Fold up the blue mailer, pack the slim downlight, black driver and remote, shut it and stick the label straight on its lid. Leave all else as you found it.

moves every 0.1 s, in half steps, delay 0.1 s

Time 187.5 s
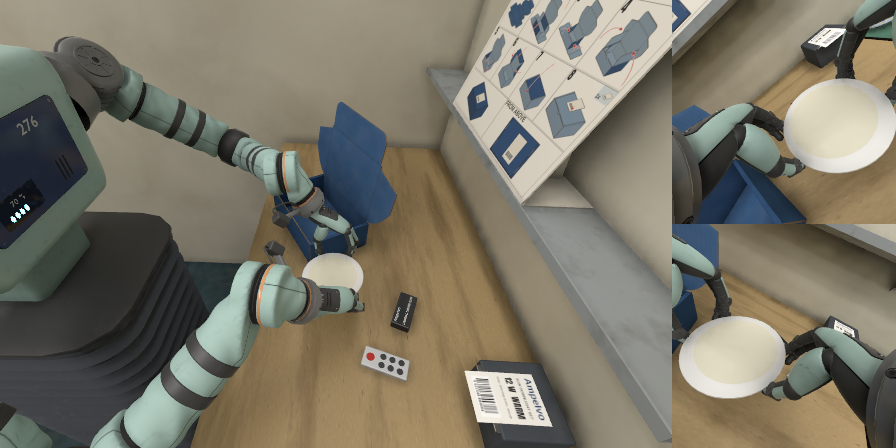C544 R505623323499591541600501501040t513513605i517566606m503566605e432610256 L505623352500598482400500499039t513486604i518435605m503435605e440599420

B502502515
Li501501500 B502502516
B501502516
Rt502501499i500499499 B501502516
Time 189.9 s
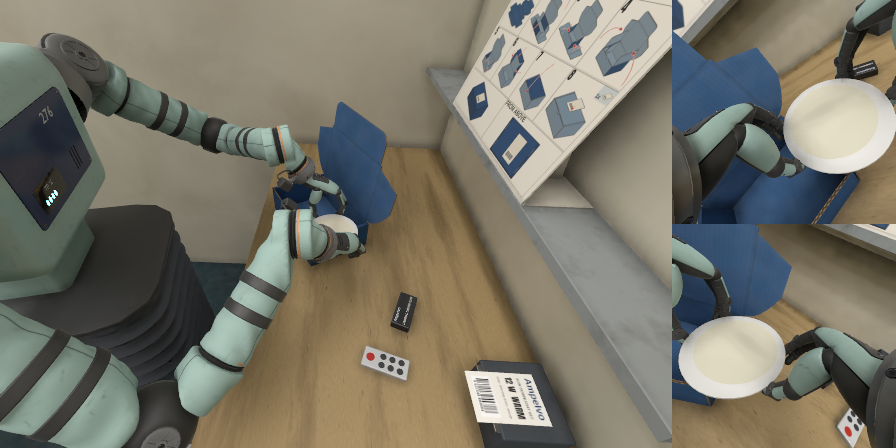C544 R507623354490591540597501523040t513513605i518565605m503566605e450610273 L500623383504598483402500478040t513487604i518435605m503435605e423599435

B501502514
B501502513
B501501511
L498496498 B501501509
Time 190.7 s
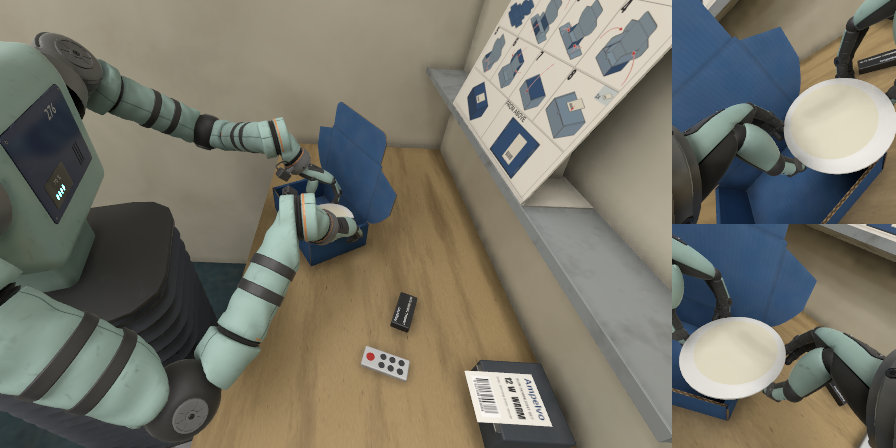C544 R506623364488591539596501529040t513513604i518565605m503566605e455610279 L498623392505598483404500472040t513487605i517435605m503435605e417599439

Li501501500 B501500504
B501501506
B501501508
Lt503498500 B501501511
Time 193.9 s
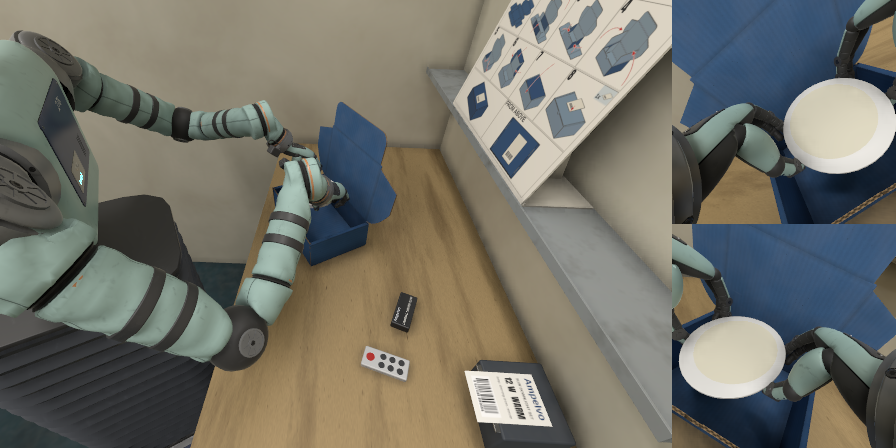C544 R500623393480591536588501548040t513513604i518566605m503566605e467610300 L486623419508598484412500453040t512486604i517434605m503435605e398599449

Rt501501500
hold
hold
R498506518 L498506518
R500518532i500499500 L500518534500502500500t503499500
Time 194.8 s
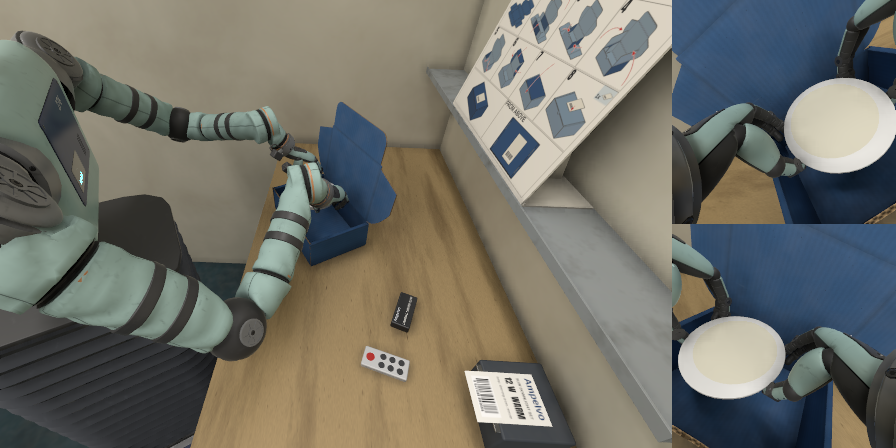C544 R500630398480591536588501547040t513513605i518565605m503566605e466611303 L487630424508598484411500453039t513487604i518435605m503435605e395600450

R498548498 L498548496
R498548500t501501500 L498548498
R498542500 L498542500t501499500
R498536500 L498536498
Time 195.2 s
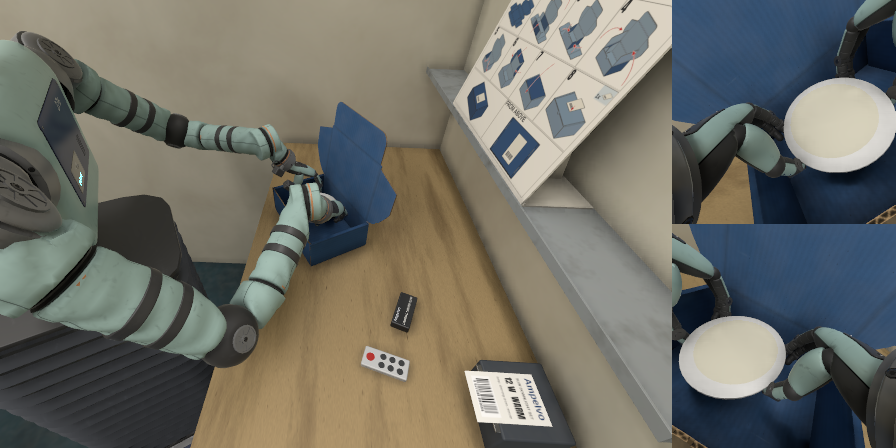C544 R500642398480591536588501547040t513513605i517565605m503566605e462613302 L487641424508598484411500453040t513487604i518435605m503435605e392604447

R498530498i501500501 L498530498
R498522498 L498522500t501499501i499500501
R502510492i501499501 L496510504
R504504486 L492496510
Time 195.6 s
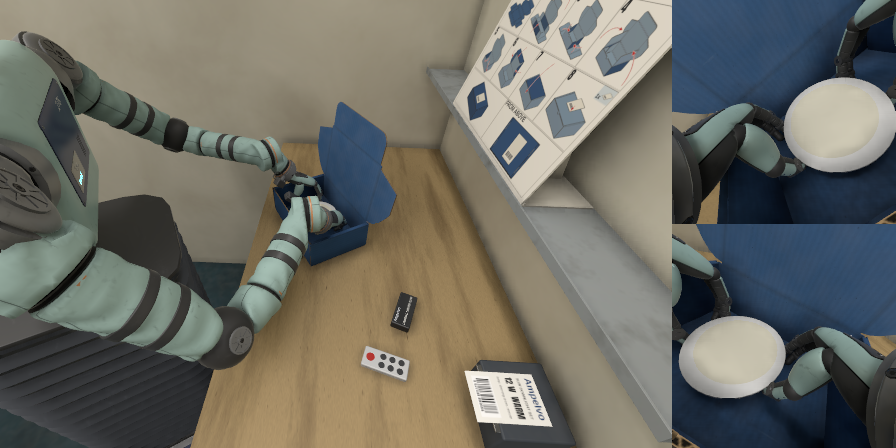C544 R500649398480591536588500547040t512513605i518566605m503565605e461614302 L486649424508598484411500453040t513487604i518435605m503435605e391606446

Ri500499500 L494474508t500499500
Rt499500500 L498456500t499500499e506486514
R500502498496500500500 L502450496
R498502502 L502454498
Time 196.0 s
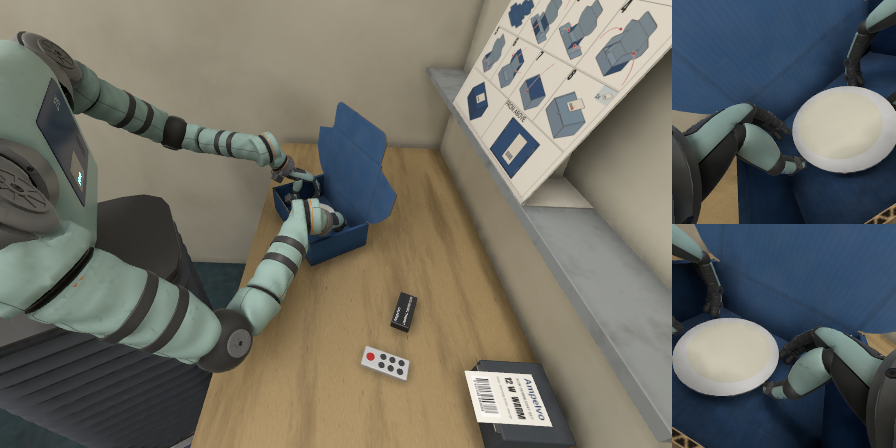C544 R501649397480591536588500547039t513514605i518565606m504565605e461614301 L485644426508598484412500453039t514486605i517435606m503435605e391604448

R494502506494500498500i500501500 L500462500
R490502512492500498500 L500466498t500501500
R488500516492500498500 L498468498
R488500516492500498500 L498468500
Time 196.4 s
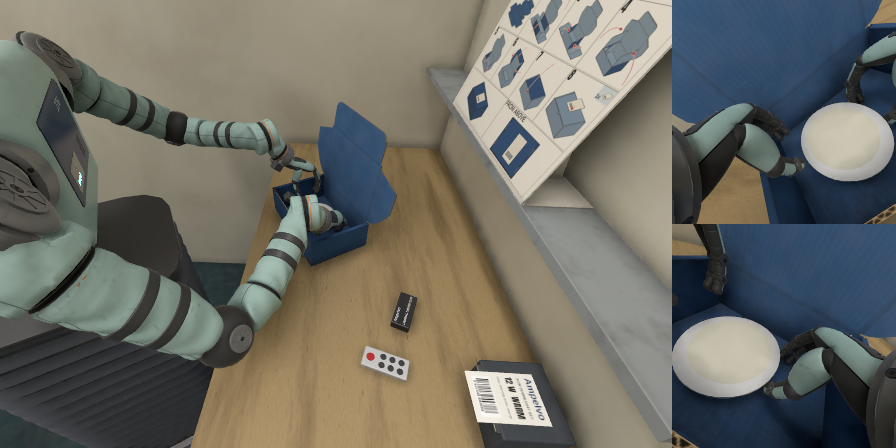C544 R500649398482593533588500547039t512514605i518565606m503564604e461614303 L486636425508598484412500453039t513486604i517435606m503435605e393602449

R488500516494500498500m500502502 L498468502
R490498514494500496500 L498468502
R496490502m500503502 L494462504
R502478490496500500500 L490458512t500502500i500498499m500498500
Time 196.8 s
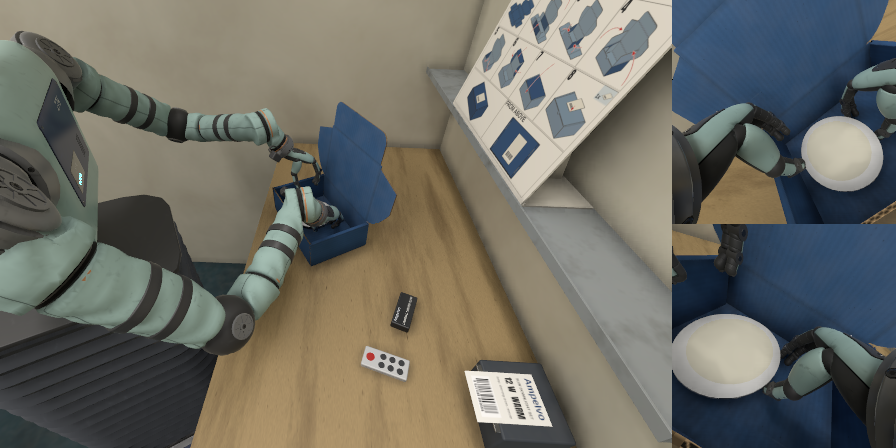C544 R498649401485595528588500547039t512514605i518566606m503564605e460614308 L486629426508598484412500453040t513487604i517435606m503435605e394600451

R506458486496500498500m500501500 L476464520
R506440486494500496500m500499499e520486500 L462474524502500502500t500503500i500497500m500498500
R506430486490500496500 L454484528504500502500t500503500i500497500m500497500
R506424486488500494500 L450488532
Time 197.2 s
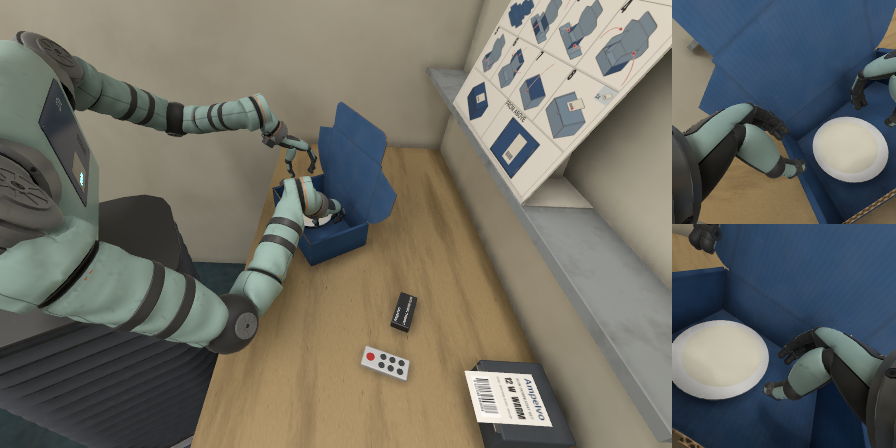C544 R500641399486596525588500547040t512514605i518566606m503566606e463613307 L481622430508599485412500453043t513488604i517433605m503433605e390598455

R504420488488500494500 L448488534502500502500t500504500i500496500m500496500
R504426488488500494500 L452492532
R502454492 L470494518502500502500
R500482496
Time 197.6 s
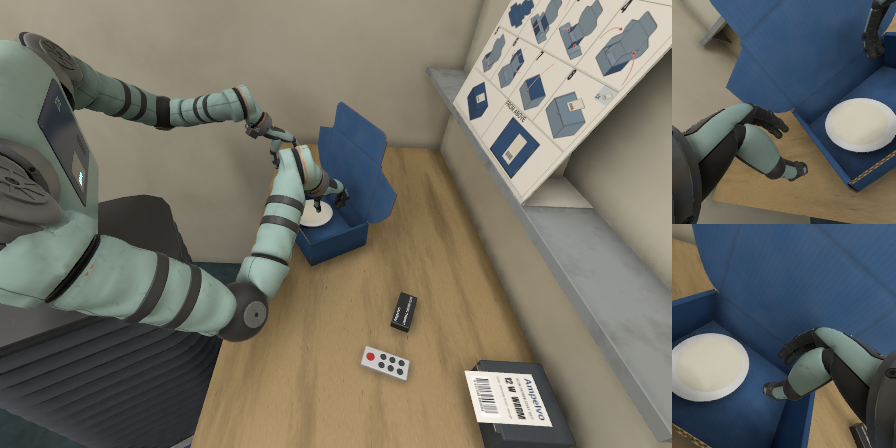C544 R501625396491598516588500547039t512514605i518566606m503566605e466609310 L470620437507599487412500453051t513492604i517429605m503429605e379596461

hold
hold
hold
hold
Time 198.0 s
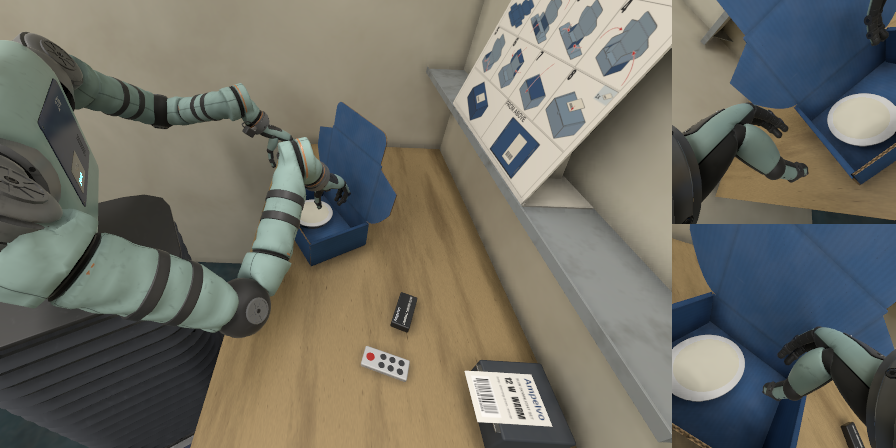C544 R501623396491598515588501547039t512514605i518566606m503566605e467609311 L469620438507599487412500453052t513493604i517428605m503428605e378596461

hold
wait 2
R516498458496514500500t500496500i500503500m500503500 L496488502504510492500t500501500i500499500m500499500
R530498420494528500500t500497500i500502500m500502500 L492478506508520484500t500502500i500498500m500498500
R532498408494532500500t500494500i500505500m500505500e494512456 L490474508510524482500
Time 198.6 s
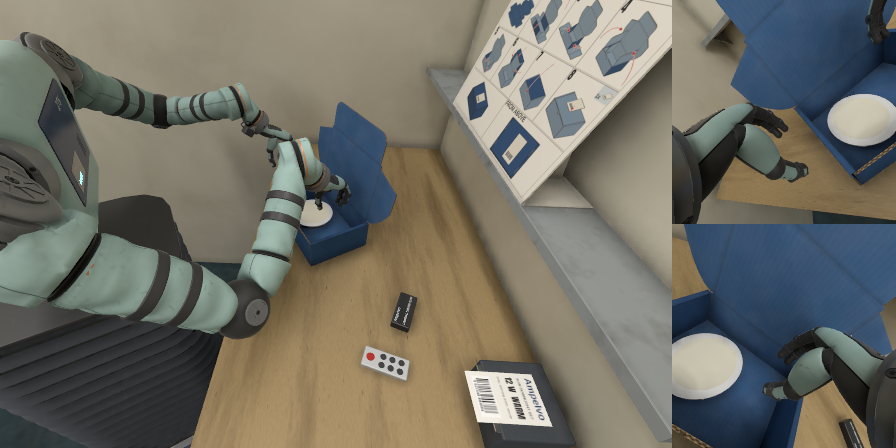C544 R503623392492599514590501543040t512513605i518566606m503566605e466609310 L469619439509599488410503456053t513493604i517428605m503428605e377596462

R534498406494532500500t501498500i500502500m500502500 L488474508510524482500t500502500m500498500
R534498406492534498500t501494500i500506500m500506500 L490474510510524482500
R534498406492534498500t500498500i500502500m500502500 L492476510510524484500t500502500i500499500
R536500408492534500500t500493500i500507500m500507500 L492476510510524482500
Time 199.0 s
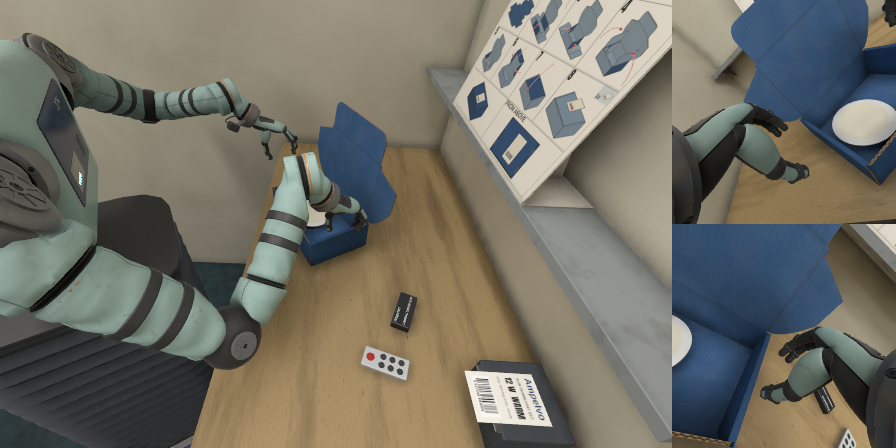C544 R511623372495599512598502519049t513509605i518570606m503570605e464612300 L467614441520598493405518475056t513495604i517426605m503426605e368593465

R538500410492534500500t500497500i500503500m500503500e496502472 L490476510508524482500t500502500i500498500m500498500
R546498416492532500500t500494500i500506500m500506500e506494476 L490476512508524482500
R558498426492532498500e514490488 L490476510510524482500t500502500i500498500
R572498438492534498500e526482498 L490478510508524484500
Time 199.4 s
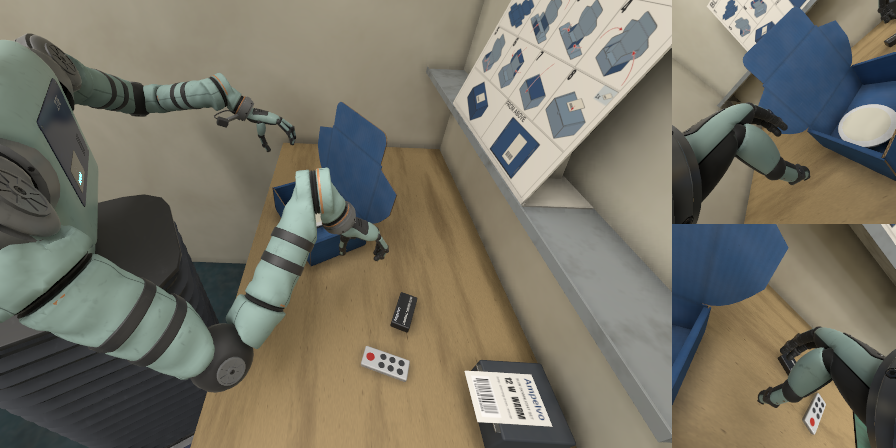C544 R520624352497600508600503494060t513503605i518576606m503576605e463613293 L466609444533594495406532494060t513497604i517425605m503425605e360589467

R580498446492534500500e536472506 L492480510508522484500e474468514
R582500450492532498500 L494486506504512490500
R574506454492530498500 L496494500500504496500
R550526468496520498500
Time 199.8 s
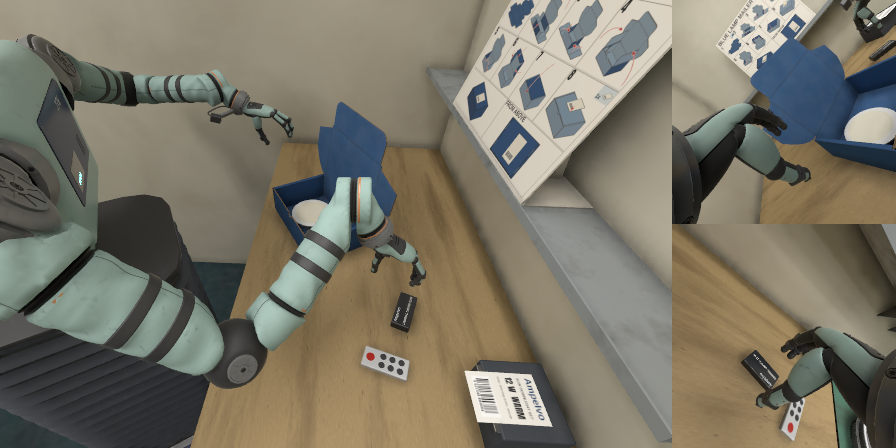C544 R537624340499600502595502469066t513500605i518579606m503579605e469608294 L464605446542591495410542510062t513498604i517424605m503424605e355584470

R526548482498510498500
R510558490
R502558496500502498500
R498540500e498500492
